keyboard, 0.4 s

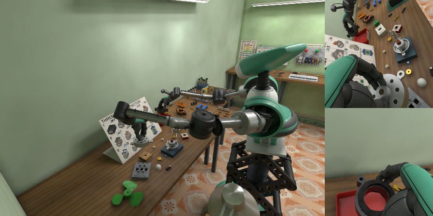R -31 659 1318, -40 91 -11, -29 -1 96, 69, tips 16 8 125, 24 93 125, 6 91 125, -10 43 55, -22 42 50. L -128 521 735, 0 100 0, -38 0 -93, 17, tips 15 -30 124, 23 -62 125, 7 -63 126, -10 -42 56, -22 -42 51. Base. Camera 1578, -2 44 90, 100 4 0

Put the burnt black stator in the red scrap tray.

R> a3 f35 s4 j1 x15 L> x15
